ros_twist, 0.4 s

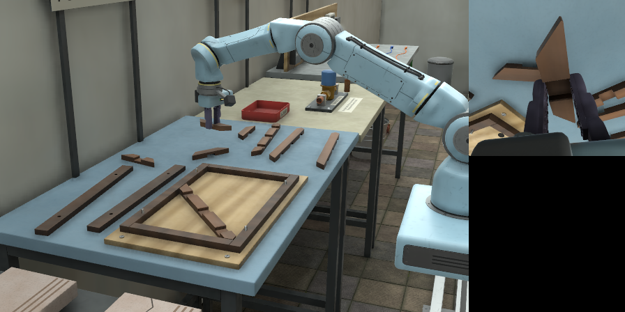R 739 -92 79, 1 0 -100, -31 -95 0, 23. Base. Camera 78 1372 530, 35 -88 -32, -93 -37 -1

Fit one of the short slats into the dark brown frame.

twist: {linear: {x: -0.055, y: 0.281, z: -0.003}, angular: {x: 0.00, y: -0.01, z: -0.26}}
gripper: {position: 0.000}
cmd_vel: {linear: {x: 0.000, y: 0.000}, angular: {z: 0.000}}
